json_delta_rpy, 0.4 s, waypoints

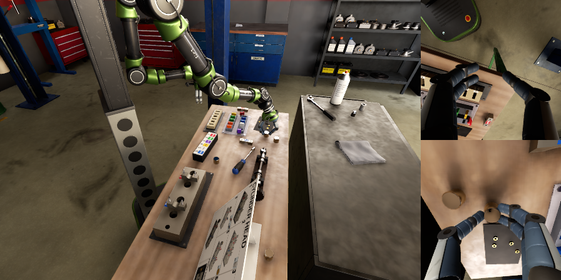R 622 -223 833, -1 1 -100, -67 74 1, 21, tips 0 -19 145, 12 20 146, -12 19 146. L 408 238 903, 0 0 -100, 50 87 0, 41, tips 0 30 146, 12 -29 147, -12 -29 147. Base. Camera -154 -979 1599, 36 70 -62, 88 -48 -2

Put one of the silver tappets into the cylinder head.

{"right": {"position": {"x": 0.0, "y": 0.0, "z": 26.0}, "rotation": {"roll": -0.3, "pitch": -0.5, "yaw": -0.4}, "grip": 0.05, "thumb": {"thumb_x": 0.0, "thumb_y": 11.6, "thumb_z": -3.9}, "index": {"index_x": 0.0, "index_y": -11.5, "index_z": -3.5}, "middle": {"middle_x": 0.0, "middle_y": -10.0, "middle_z": -3.5}}, "left": {"position": {"x": -0.5, "y": -0.3, "z": -0.2}, "rotation": {"roll": -0.2, "pitch": -0.1, "yaw": 0.1}, "thumb": {"thumb_x": 0.0, "thumb_y": 0.3, "thumb_z": 0.0}, "index": {"index_x": 0.0, "index_y": -0.4, "index_z": 0.1}, "middle": {"middle_x": 0.0, "middle_y": -0.4, "middle_z": 0.1}}, "base": {"forward": -0.4, "left": 0.0, "turn_left": 0.0}}
